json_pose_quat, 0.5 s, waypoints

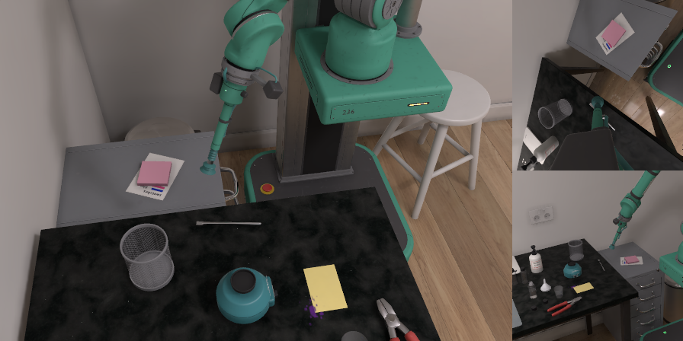R 315 -384 827, 22 -35 -91, -59 70 -41, 40. Camera 997 -400 1571, -66 11 -74, 16 99 0
{"arm": {"position": [0.315, -0.384, 0.827], "rotation": [0.047, -0.329, 0.921, -0.205], "gripper": 0.040}}

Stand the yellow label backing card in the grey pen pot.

{"arm": {"position": [0.479, -0.274, 0.837], "rotation": [0.104, -0.442, 0.873, -0.176]}}
